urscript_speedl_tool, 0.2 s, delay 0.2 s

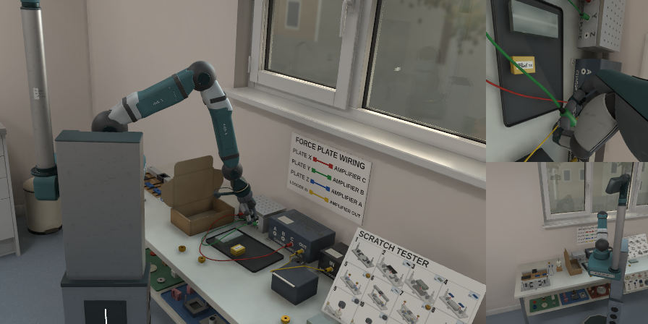R 88 861 1589, 33 80 -51, 31 41 85, 3, tips 18 34 106, 19 58 108, 7 45 63. Base. Camera 1012, 2 36 93, 100 -6 0

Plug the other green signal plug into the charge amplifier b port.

speedl(in_tool([-0.036, 0.089, 0.039, -0.07, -0.30, -0.64]), a=5)
rq_move(255)
set_thumb([0.005, 0.005, 0.000])
set_index([0.004, -0.006, -0.005])
set_middle([0.000, 0.000, 0.000])
set_base([0.000, 0.000, 0.00])
